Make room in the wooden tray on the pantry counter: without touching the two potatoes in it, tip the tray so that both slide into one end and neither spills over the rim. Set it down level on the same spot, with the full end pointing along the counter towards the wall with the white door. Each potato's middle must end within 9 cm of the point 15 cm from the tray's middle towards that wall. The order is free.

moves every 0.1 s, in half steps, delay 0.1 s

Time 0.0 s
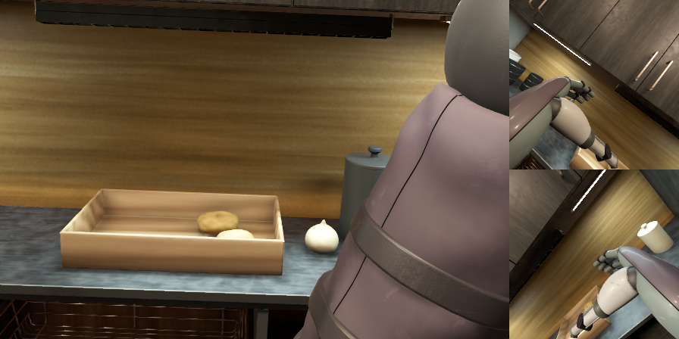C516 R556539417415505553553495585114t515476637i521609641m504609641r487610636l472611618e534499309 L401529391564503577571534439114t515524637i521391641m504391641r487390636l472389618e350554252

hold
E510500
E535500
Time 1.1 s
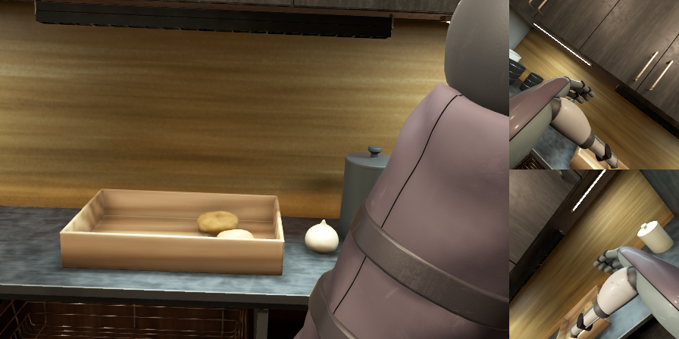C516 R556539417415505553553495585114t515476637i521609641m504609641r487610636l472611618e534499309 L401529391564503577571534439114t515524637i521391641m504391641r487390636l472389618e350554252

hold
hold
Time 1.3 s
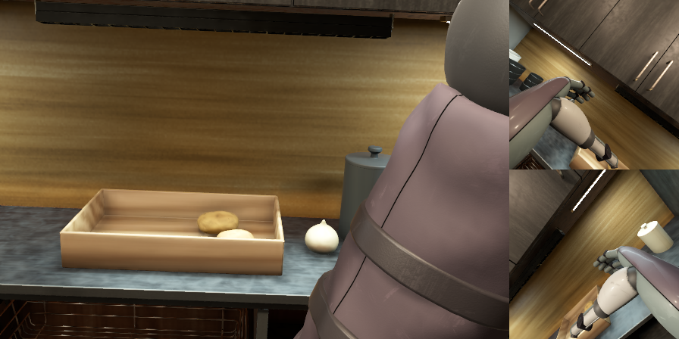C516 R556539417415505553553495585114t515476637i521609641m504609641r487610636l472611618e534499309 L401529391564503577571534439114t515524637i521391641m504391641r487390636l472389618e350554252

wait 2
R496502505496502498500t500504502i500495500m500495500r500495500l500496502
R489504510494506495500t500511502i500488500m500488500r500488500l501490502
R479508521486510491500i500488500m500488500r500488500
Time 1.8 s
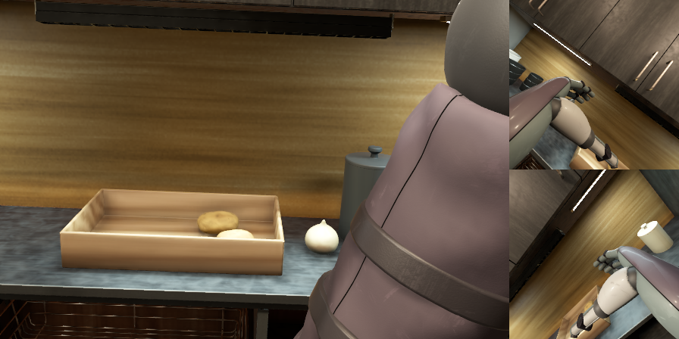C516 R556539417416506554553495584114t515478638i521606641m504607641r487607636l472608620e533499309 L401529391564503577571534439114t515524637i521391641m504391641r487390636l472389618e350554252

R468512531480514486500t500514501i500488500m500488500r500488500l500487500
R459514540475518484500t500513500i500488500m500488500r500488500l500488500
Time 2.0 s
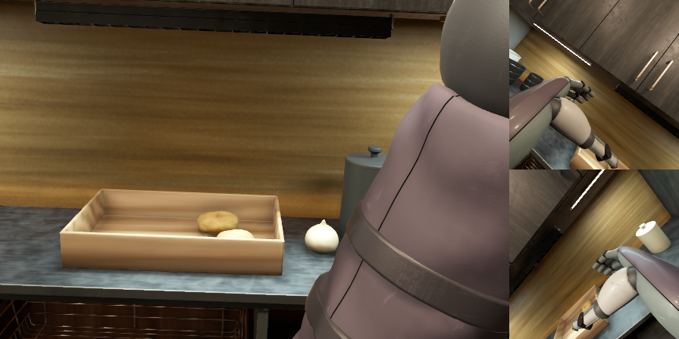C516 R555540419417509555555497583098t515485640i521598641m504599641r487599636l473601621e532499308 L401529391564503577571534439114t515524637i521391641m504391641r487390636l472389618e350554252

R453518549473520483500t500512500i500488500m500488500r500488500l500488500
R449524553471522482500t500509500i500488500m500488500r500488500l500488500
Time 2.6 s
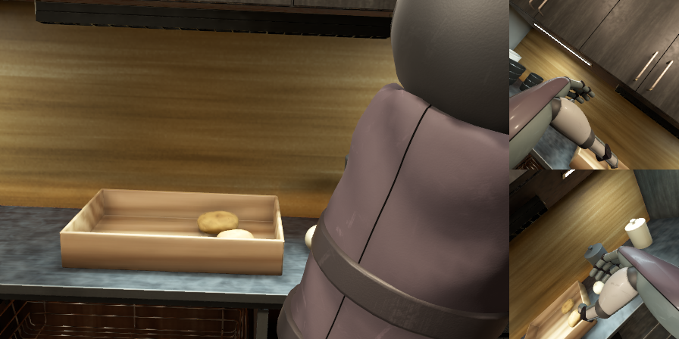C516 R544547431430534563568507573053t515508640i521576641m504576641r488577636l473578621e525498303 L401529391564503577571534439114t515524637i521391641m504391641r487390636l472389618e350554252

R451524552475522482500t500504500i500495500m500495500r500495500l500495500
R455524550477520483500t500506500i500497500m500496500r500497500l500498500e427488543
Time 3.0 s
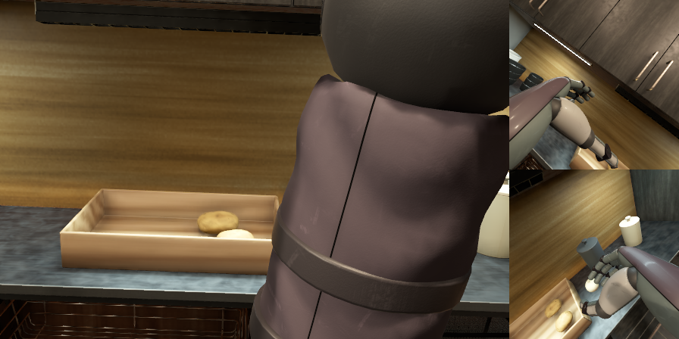C516 R536552440442551564577509563039t515514640i521568641m504568641r488568636l473570621e517496308 L401529391564503577571534439114t515524637i521391641m504391641r487390636l472389618e350554252

R449532553475520484500t500505499i500497499m500498499e373502578
R448538555473520483500t501516498i500493498m500496499e353516593
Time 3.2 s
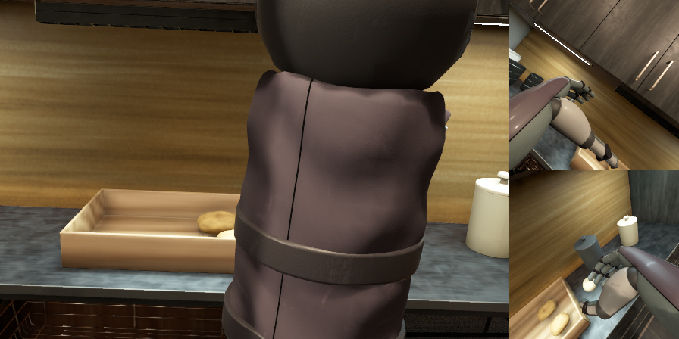C516 R533554444448558563581510558038t515513639i521566640m504567640r488567636l473570621e509495313 L401529391564503577571534439114t515524637i521391641m504391641r487390636l472389618e350554252

R447546557471522482500t500501500i500501500m500500501e345530600
R449550558471522482500t500497501i500503501m500501501
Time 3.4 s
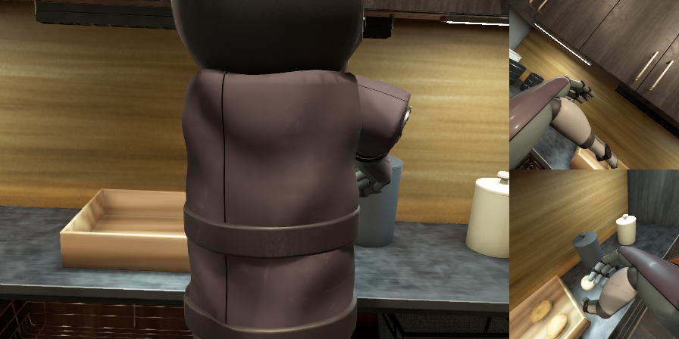C516 R529557449455565561585509552029t515520639i521563639m504565640r488567636l473570621e497496320 L401529391564503577571534439114t515524637i521391641m504391641r487390636l472389618e350554252

R450554556471522482500t499494501m500502501
R453552553471522482500
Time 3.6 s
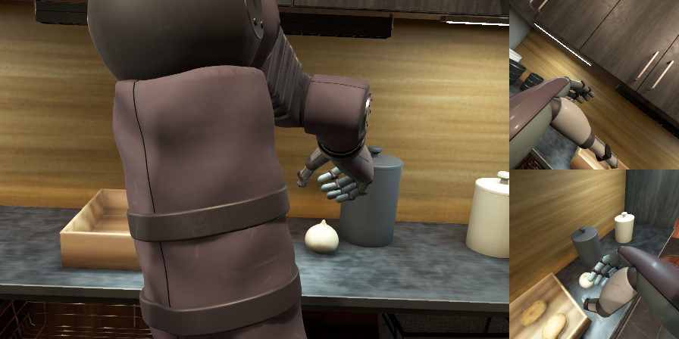C516 R525562453462572558588509546031t515519639i521565640m504566641r488567636l473570621e485499328 L401529391564503577571534439114t515524637i521391641m504391641r487390636l472389618e350554252

R457552550471522482500
R461550546471522482500
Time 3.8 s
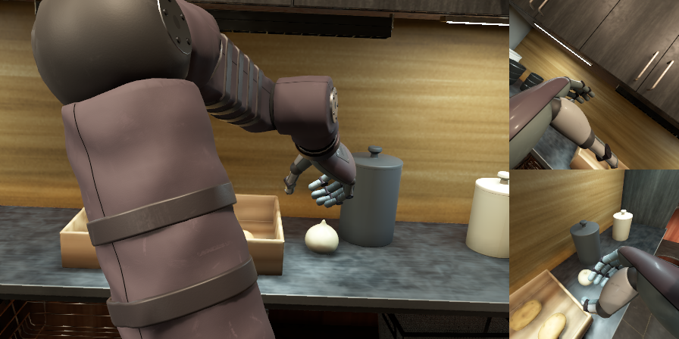C516 R520567459472580553592508538033t515518640i521566640m504566641r488567636l473570621e469508340 L401529391564503577571534439114t515524637i521391641m504391641r487390636l472389618e350554252

R465550541473520483500
R471546535475518484500
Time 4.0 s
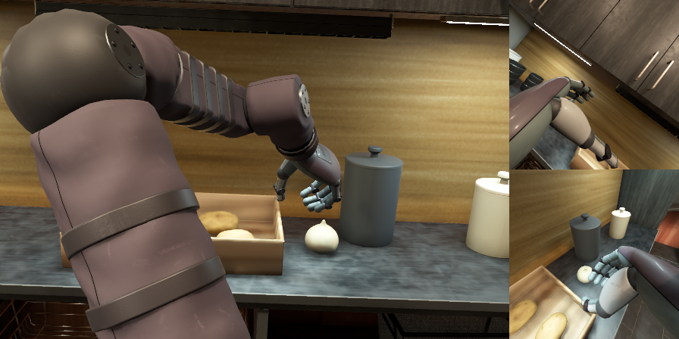C516 R518571462478585548594506533033t515518640i521566640m504566641r488567636l473570621e465511344 L401529391564503577571534439114t515524637i521391641m504391641r487390636l472389618e350554252

R477540527478516485500
R482532520484514488500
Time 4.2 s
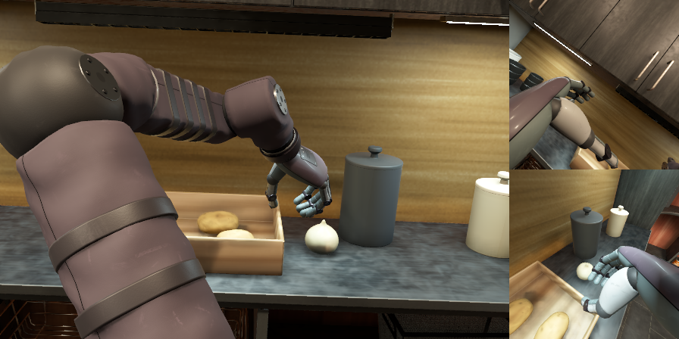C516 R515576465486590541597503526033t515518640i521566640m504566641r488567636l473570621e458520353 L401529392564503577571534439114t515524637i521391641m504391641r487390636l472389618e350554252

R490524513488510492500
R495516506493506497500
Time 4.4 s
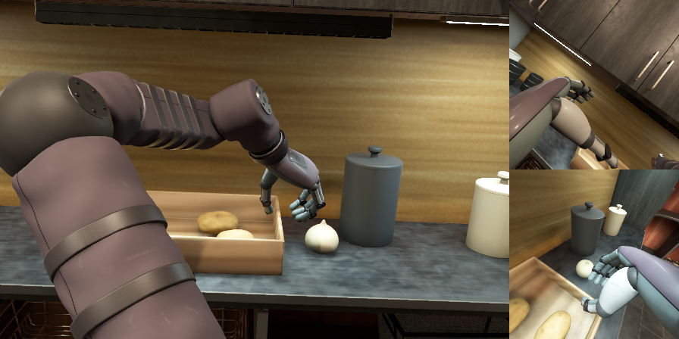C516 R514579467490592538597501523033t515518640i521566640m504566641r488567636l473570621e456522354 L401529392564503577571534439114t515524637i521391641m504391641r487390636l472389618e350554252

R499508502496502498500
hold
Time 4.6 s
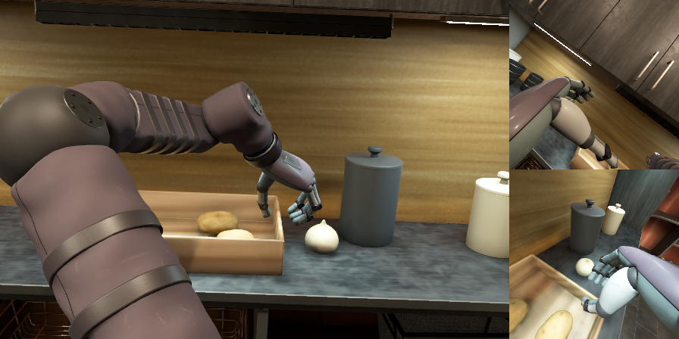C516 R513581467492593535598500520033t515518640i521566640m504566641r488567636l473570621e455525357 L401529392564503577571534439114t515524637i521391641m504391641r487390636l472389618e350554252

hold
R503498499500500500500
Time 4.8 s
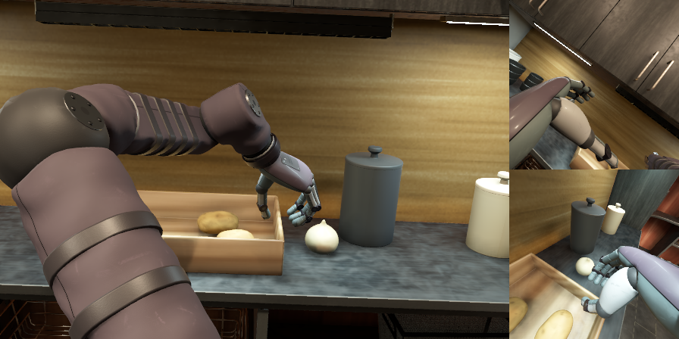C516 R513581467493593535598500520033t515518640i521566640m504566641r488567636l473570621e455525357 L401529391564503577571534439114t515524637i521391641m504391641r487390636l472389618e350554252

hold
Rt500503500i500498500m500497500r500498500l500498500
R503504499t500505500i500496500m500495500r500495500l500495500
R504514497t500505500i500495500m500495500r500495500l500495500
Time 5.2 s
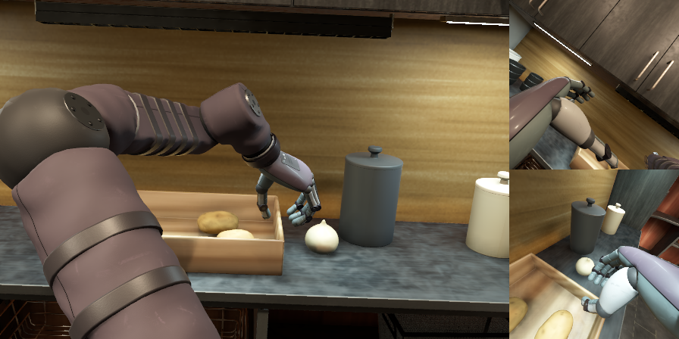C516 R513581468493593535598500520031t515519640i521565640m504565641r488566636l473569621e455525357 L401529391564503577571534439114t515524637i521391641m504391641r487390636l472389618e350554252

R504526497t500504500i500495500m500495500r500495500l500495500
R505534498t500504500i500495500m500495500r500495500l500495500
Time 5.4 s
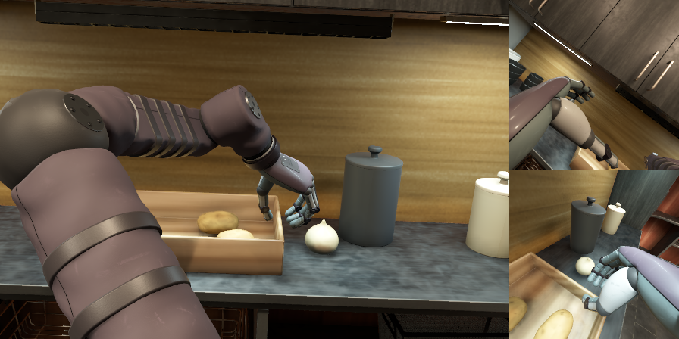C516 R513583467493593535598500520023t515523640i521561640m504561641r488562636l473564621e455526357 L401529391564503577571534439114t515524637i521391641m504391641r487390636l472389618e350554252

R505538498t500504500i500495500m500495500r500495500l500495500
R504538497t500504500i500495500m500495500r500495500l500495500
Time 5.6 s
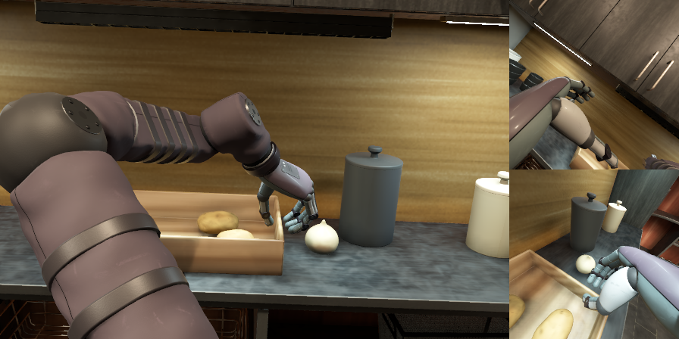C516 R513585468493593535598500520018t515525640i521558640m504558641r488559636l473562621e454526358 L401529391564503577571534439114t515524637i521391641m504391641r487390636l472389618e350554252

R503536499t500504500i500495500m500495500r500495500l500495500
R501532498t500504500i501500500m500494500r500495500l500495500
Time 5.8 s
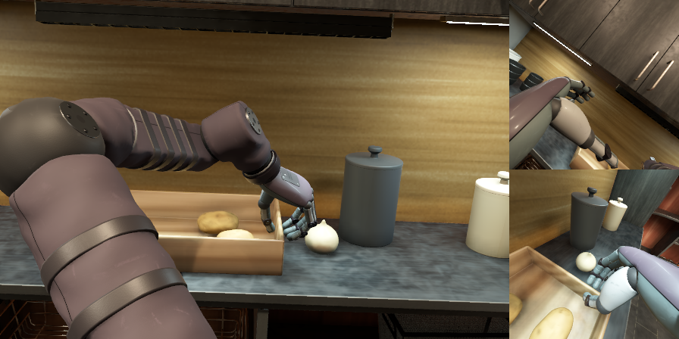C516 R514589467493593535598500520013t515527640i521556641m504555641r488556636l473559621e454528358 L401529392564503577571534439114t515524637i521391641m504391641r487390636l472389618e350554252

R501528498t500504500i500500499m500494500r500495500l500495500
R501524498t500504500m500499499r500495500l500495500
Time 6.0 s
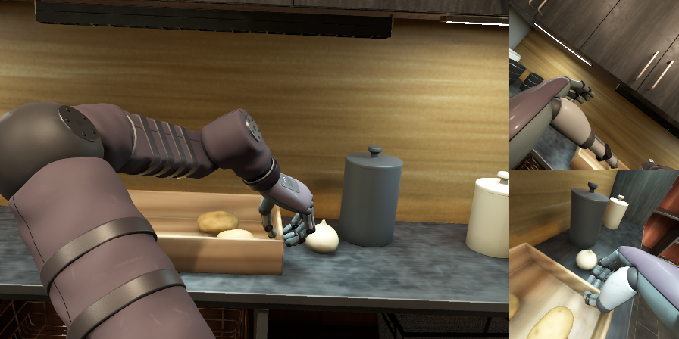C516 R514592467493593535598500520009t515530640i522556641m504552642r488552636l473555621e453529359 L401529392564503577571534439114t515524637i521391641m504391641r487390636l472389618e350554252

R501518498t500505500i499500500m500500499r500495500l500495500
R501512498t500505500r500495500l500496500
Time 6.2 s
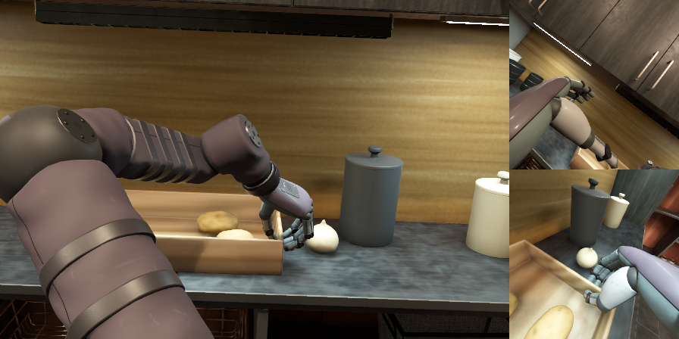C516 R514593467493593535598500520007t515532640i521556640m504552641r487550636l473552621e452529359 L401529392564503577571534439114t515524637i521391641m504391641r487390636l472389618e350554252

R503506499t500502500r500499500
Rt500506498i500497499m500496499r500500499l500502500
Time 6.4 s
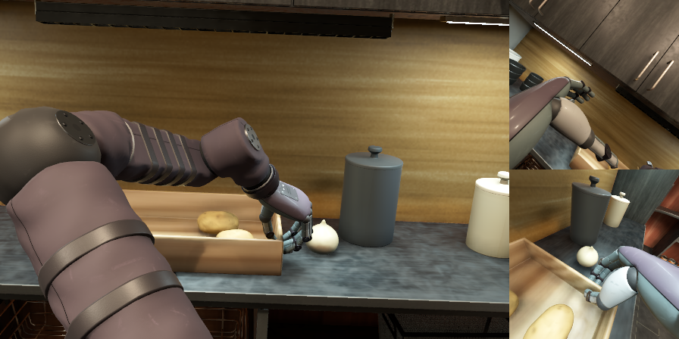C516 R513594467493593535598500520006t515534640i521557641m504553641r487548637l473550621e452530359 L401529391564503577571534439114t515524637i521391641m504391641r487390636l472389618e350554252

R503496499t501516494i500492497m500494497
R501488498499500497500t502524490i499487495m500492496r501499499
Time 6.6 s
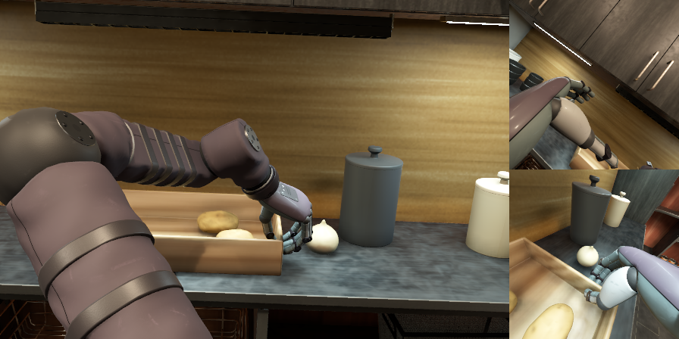C516 R513595467493593535598500520004t516535639i521555640m504552641r487549636l473551621e452530360 L401529391564503577571534439114t515524637i521391641m504391641r487390636l472389618e350554252

R496472498500500491500r501497498
R492452498501500487500t502523491i499487495m501491496r501496498l500499500
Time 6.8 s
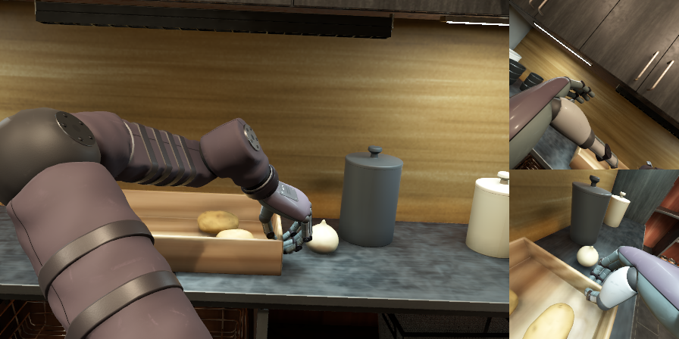C516 R513594467494594534598499520002t516536639i521555640m503552641r488549636l473552621e452530359 L401529392564503577571534439114t515524637i521391641m504391641r487390636l472389618e350554252

R487432499501500483500
R482414496501500478500
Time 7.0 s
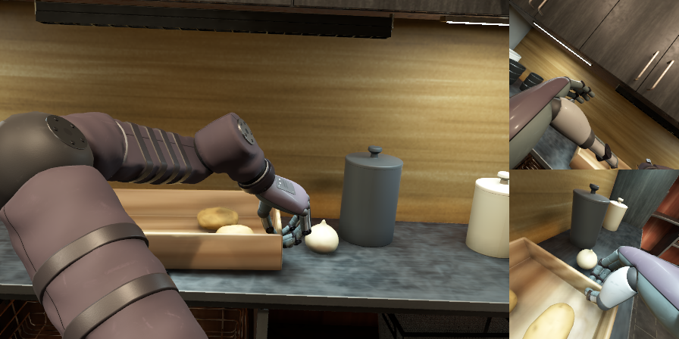C516 R513591468497594535598495520002t516536639i521555640m504552641r488549636l473551621e451531359 L401529392564503577571534439114t515524637i521391641m504391641r487390636l472389618e350554252

R476406495501500474500
R470404497501500474500e477508478
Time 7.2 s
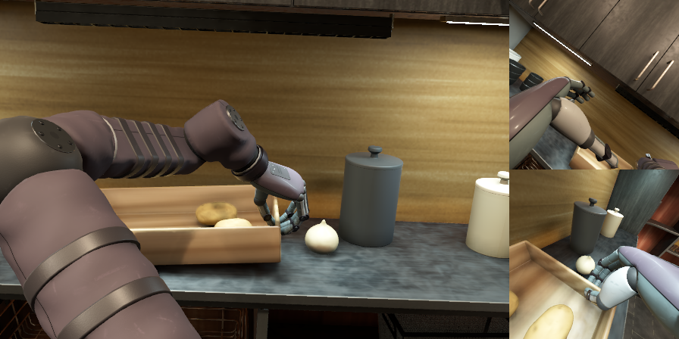C516 R511584468503594535597489520002t517536639i521554640m504551641r488548635l473551621e449532357 L401529392564503577571534439114t515524637i521391641m504391641r487390636l472389618e350554252

R469410496501500474500e486498478
R470416499500500476500e491496481
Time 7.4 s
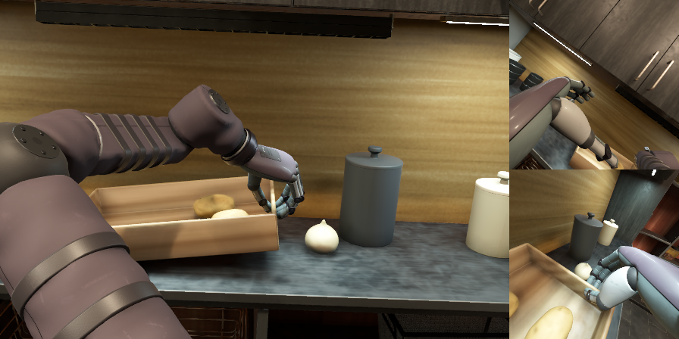C516 R509574467513593535596479520002t517536639i521554640m504551641r488548635l473551621e446533354 L401529392564503577571534439114t515524637i521391641m504391641r487390636l472389618e350554252

R470426497501500478500e492496483
R472434498500500480500t500524491i499488495r500498499e498492486
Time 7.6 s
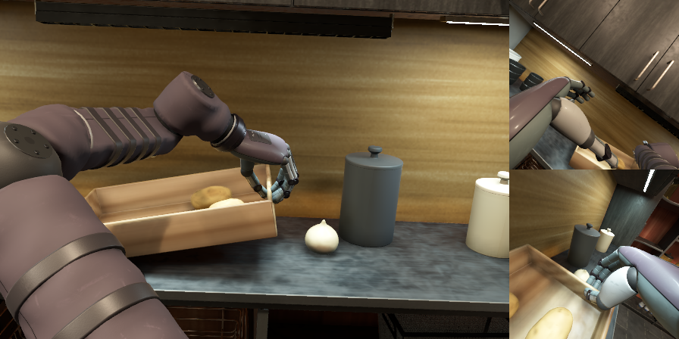C516 R507569467517592535595474520002t517536639i521554640m504551641r488548635l473551621e445533353 L401529392564503577571534439114t515524637i521391641m504391641r487390636l472389618e350554252

R473442496501500483500e497494488
R475448497500500485500e495498491
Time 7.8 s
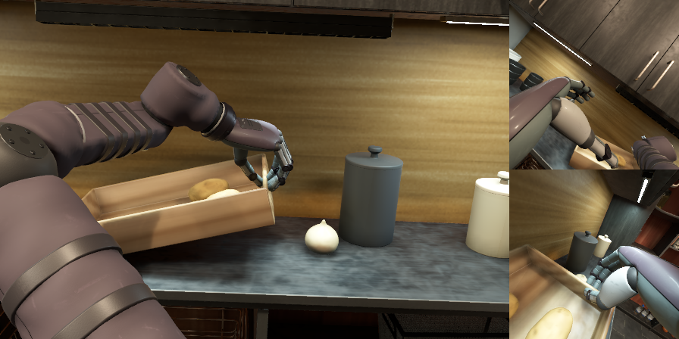C516 R504564468523591535593469520002t517536639i521554640m504551641r488548635l473551621e445532352 L401529392564503577571534439114t515524637i521391641m504391641r487390636l472389618e350554252

R477454498500500487500e494504495
R478458499500500487500e493506497
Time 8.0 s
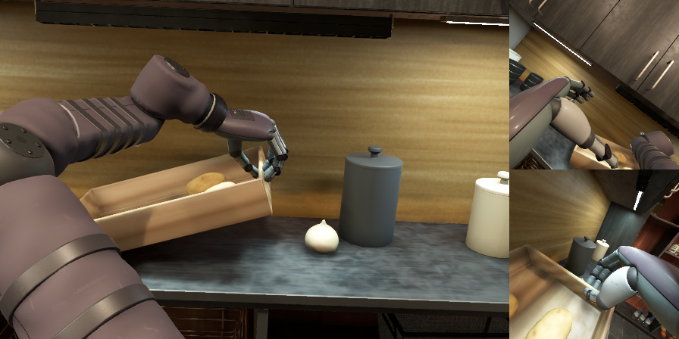C516 R502560467527590535591465520002t517536639i521554640m504551641r488548635l473551621e444532351 L401529392564503577571534439114t515524637i521391641m504391641r487390636l472389618e350554252

R479462497501500489500e495504496
R481466498501500489500e498500495
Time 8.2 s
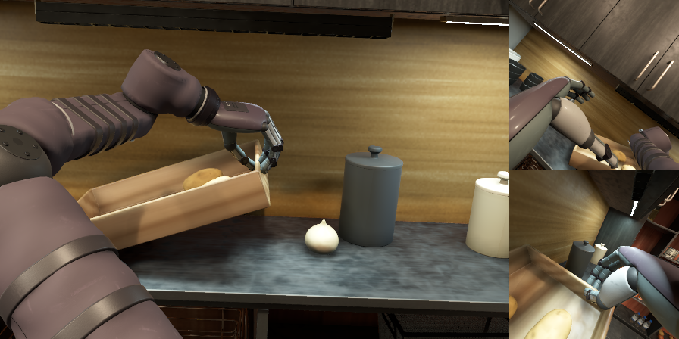C516 R501557468530589535590461520002t517536639i521554640m504551641r488548635l473551621e444532351 L401529392564503577571534439114t515524637i521391641m504391641r487390636l472389618e350554252

R484470497500500491500t499524490e501494494
R486472498502500492500e503492495
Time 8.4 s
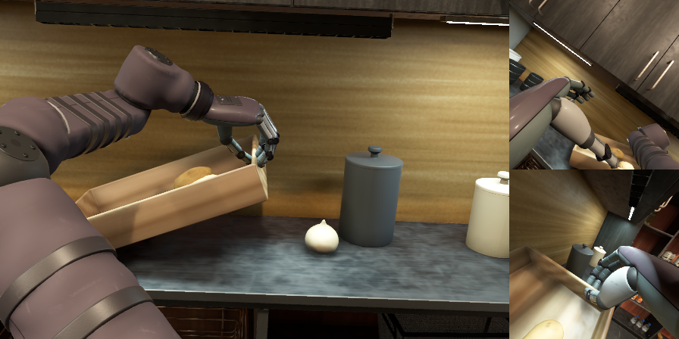C516 R499554467533588535589459520002t517536639i521554640m504551641r488548635l473551621e444533351 L401529392564503577571534439114t515524637i521391641m504391641r487390636l472389618e350554252

R486476496501500494500e503494495
R488480497501500494500e502498496
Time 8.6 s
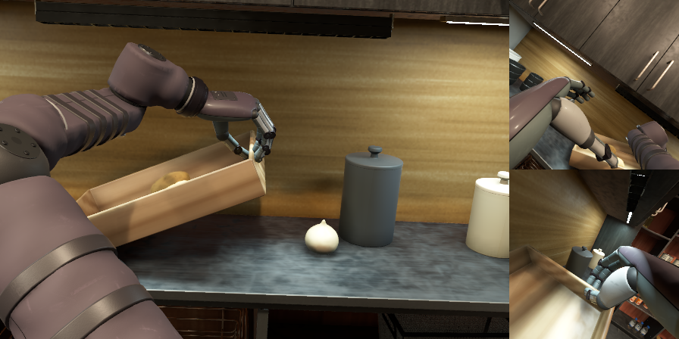C516 R498552467535587535588456520002t517536639i521554640m504551641r488548635l473551621e444532350 L401529392564503577571534439114t515524637i521391641m504391641r487390636l472389618e350554252

R492484498
R495486497
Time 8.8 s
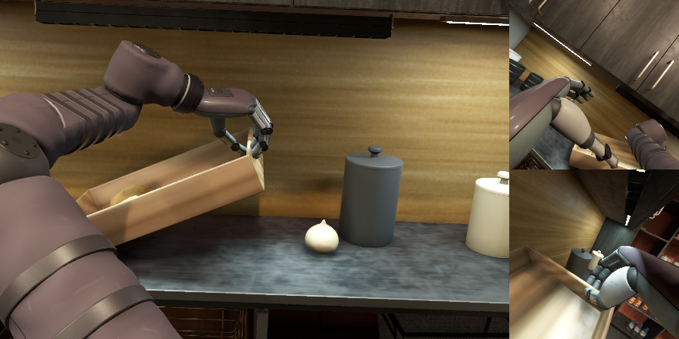C516 R497551467536586535587455520002t517536639i521554640m504551641r488548635l473551621e444532350 L401529392564503577571534439114t515524637i521391641m504391641r487390636l472389618e350554252

R499490497501500498500
hold
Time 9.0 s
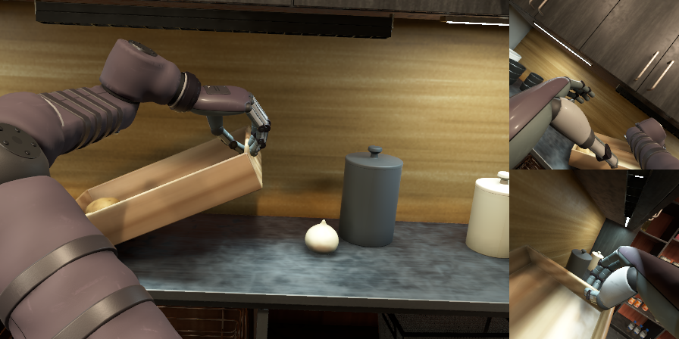C516 R496550468537586535587454520002t517536639i521554640m504551641r488548635l473551621e444532350 L401529392564503577571534439114t515524637i521391641m504391641r487390636l472389618e350554252

hold
hold
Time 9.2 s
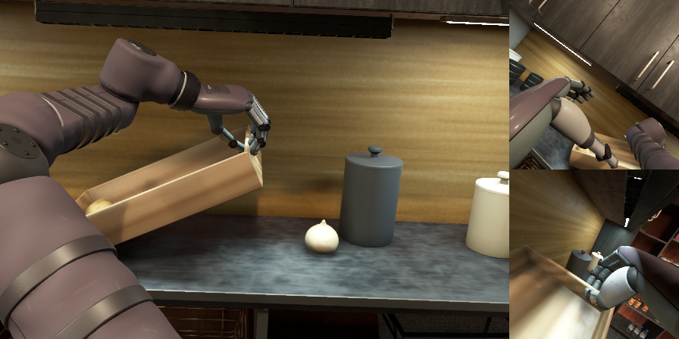C516 R496550468537586535586454520002t517536639i521554640m504551641r488548635l473551621e444532350 L401529392564503577571534439114t515524637i521391641m504391641r487390636l472389618e350554252

R508504497501500503500
R517516497499500506500
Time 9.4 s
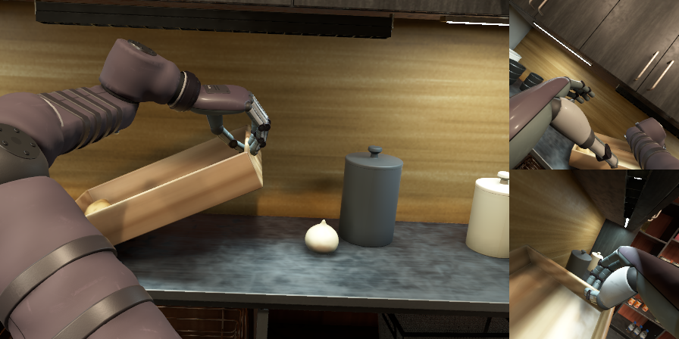C516 R496550468537586536587454520002t517536639i521554640m504551641r488548635l473551621e444532350 L401529392564503577571534439114t515524637i521391641m504391641r487390636l472389618e350554252

R528532497500500513500t498524490
R538548498500500518500
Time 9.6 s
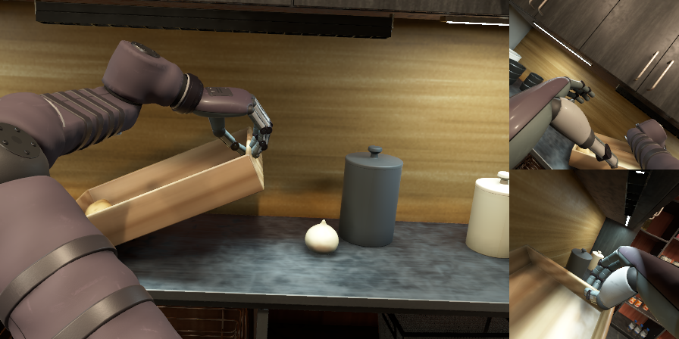C516 R497551468536586535587456520002t517536639i521554640m504551641r488548635l473551621e444532350 L401529392564503577571534439114t515524637i521391641m504391641r487390636l472389618e350554252

R546564497501500522500
R547572498500500524500
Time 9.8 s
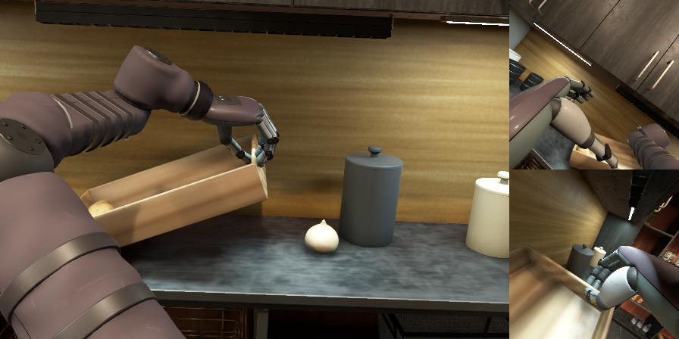C516 R500556468531588536590461520002t516536639i521554640m504551641r488548635l473551621e445531350 L401529392564503577571534439114t515524637i521391641m504391641r487390636l472389618e350554252

R547576498499500526500
R546578497499500526500
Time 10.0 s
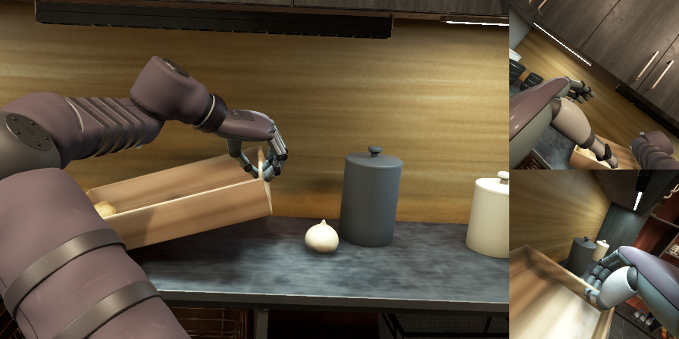C516 R504563468524590535592467520002t516536639i521554640m504551641r488548635l473551621e446530350 L401529392564503577571534439114t515524637i521391641m504391641r487390636l472389618e350554252

R541580497501502527500
R537578497501502527500
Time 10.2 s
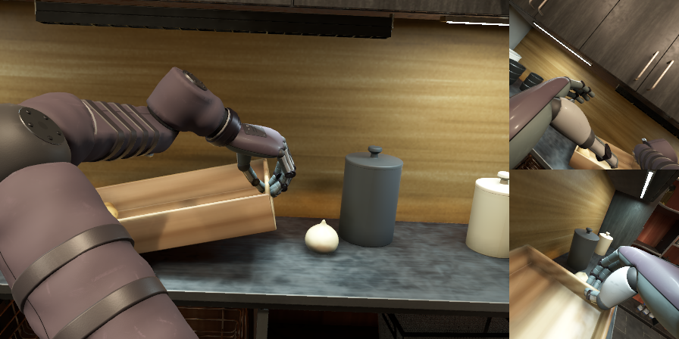C516 R508572468516592535595476520002t516536639i521554640m504551641r488548635l473551621e449528352 L401529392564503577571534439114t515524637i521391641m504391641r487390636l472389618e350554252

R532574497500500524500
R529572496501500522500
